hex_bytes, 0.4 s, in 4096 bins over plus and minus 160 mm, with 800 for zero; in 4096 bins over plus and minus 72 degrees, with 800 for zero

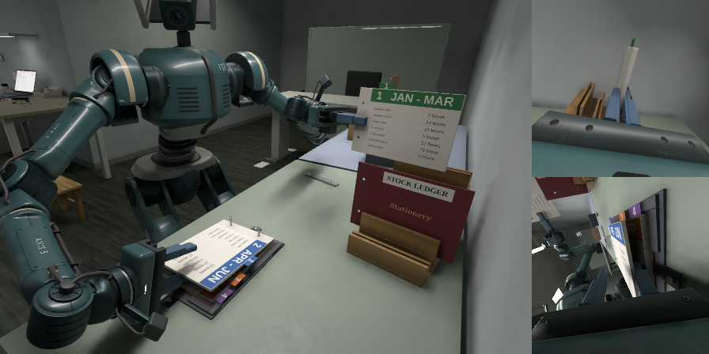R -140 356 436, 51 28 81, -15 96 -24, 45. L 230 144 686, 69 -2 -72, -72 -9 -69, 5. Base. Camera 410, 1 39 92, 100 -1 0

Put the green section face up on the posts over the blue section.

80381A7637868017FB9757B6B576C66C58036B6FF4800800800
